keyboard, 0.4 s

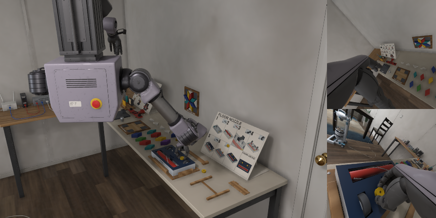R 97 901 1569, 0 100 0, -88 0 47, 19, tips 14 30 123, 22 64 125, 5 63 124, -11 40 59, -27 37 54. L -298 299 1845, 0 100 0, -1 0 -100, 96, tips 15 12 123, 26 -105 124, 5 -106 125, -16 -106 122, -40 -102 103. Base. Camera 967, -1 35 94, 100 2 0

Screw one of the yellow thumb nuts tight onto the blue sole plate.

R> f1 w1 e44 x15 thumb -1 -10 6 index 0 4 2 middle 0 4 2 ring 0 1 -2 little 0 1 -1
